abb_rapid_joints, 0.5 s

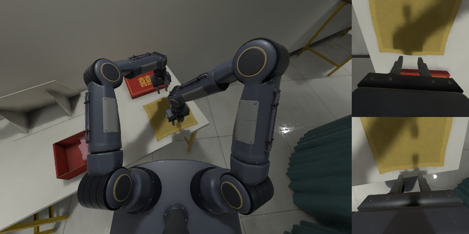R joints -21 49 11 108 -41 42 41, 394 -9 111, 0 -1 -100, 39 -92 1, 40. L joints -2 67 19 58 -41 66 -126, 619 86 111, 0 0 -100, -40 92 0, 40. Torso joints 560. Base. Head 0 60. Camera 39 0 777, 50 0 -87, 0 -100 0
T_ROB_R: MoveAbsJ [-20.6,49.4,10.6,107.6,-41.3,41.5,40.8], vmax, fine, tool0;
T_ROB_R: g_MoveTo 39.8;
T_ROB_L: MoveAbsJ [-2.5,67.1,18.8,58.1,-41.0,66.3,-125.5], vmax, fine, tool0;
T_ROB_L: g_MoveTo 40.2;
Set_torso [560.1];
Set_base [0.0,0.0,0.0];
Set_head [0.0,59.9];

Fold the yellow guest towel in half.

T_ROB_R: MoveAbsJ [-20.1,61.9,3.9,104.1,-47.2,30.4,42.7], vmax, fine, tool0;
T_ROB_L: MoveAbsJ [-1.0,77.5,16.5,52.5,-42.7,60.3,-126.1], vmax, fine, tool0;
Set_base [0.1,0.0,0.0];
Set_head [0.0,59.8];
